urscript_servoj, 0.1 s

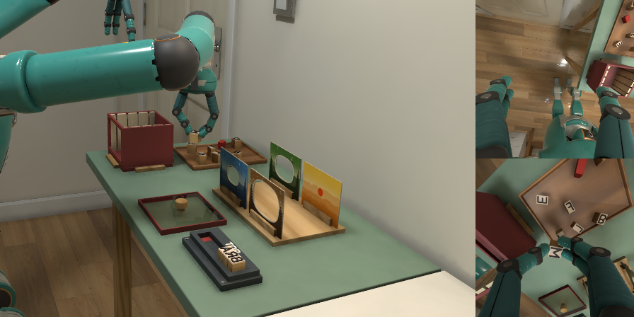R joints 121 66 -73 97 101 -95 96, 543 -172 889, 1 0 -100, 80 -60 0, 14, tips 0 -16 145, 12 13 145, -12 17 147. L joints 138 64 -63 91 -66 115 -24, 484 151 1071, 0 0 -100, 0 -100 0, 126, tips 0 75 145, 12 -74 147, -12 -74 147. Torso joints 330. Base. Camera -52 -1267 1254, 52 79 -33, 85 -53 6
servoj([2.1137, 1.1526, -1.2804, 1.6889, 1.7591, -1.6503, 1.6688]) # right
rq_move(227) # right
set_thumb([0.000, -0.016, 0.145]) # right
set_index([0.012, 0.013, 0.145]) # right
set_middle([-0.012, 0.017, 0.147]) # right
servoj([2.4036, 1.1098, -1.1030, 1.5892, -1.1472, 2.0092, -0.4127]) # left
rq_move(0) # left
set_thumb([0.000, 0.075, 0.145]) # left
set_index([0.012, -0.074, 0.147]) # left
set_middle([-0.012, -0.074, 0.147]) # left
set_torso([0.330])
set_base([0.000, 0.000, 0.0000])

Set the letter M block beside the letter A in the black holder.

servoj([2.1235, 1.3241, -1.2598, 1.7859, 1.8135, -1.6832, 1.5920]) # right
rq_move(254) # right
set_thumb([0.000, -0.012, 0.144]) # right
set_index([0.012, 0.012, 0.145]) # right
set_middle([-0.012, 0.010, 0.145]) # right
servoj([2.4056, 1.1092, -1.1027, 1.5877, -1.1471, 2.0111, -0.4125]) # left
set_base([0.000, 0.000, -0.0001])
